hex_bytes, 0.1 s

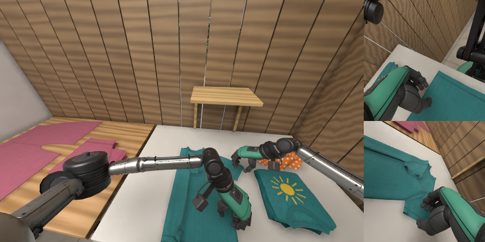R 264 486 355, -1 100 0, -75 0 66, 25, tips 15 27 124, 21 67 125, 4 67 125, -12 67 122, -28 70 109. L 143 476 161, -7 100 4, -83 -8 56, 25, tips 15 -27 124, 21 -66 126, 4 -67 125, -13 -68 122, -28 -69 109. Base. Camera 1342, -1 54 84, 100 2 0

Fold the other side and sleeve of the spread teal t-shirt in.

7EC80C832800800800BCA80080080080080080080080080080080080080080080088177F83181E80A7F2BDD800800800800800800800800800800800800800800800800800800
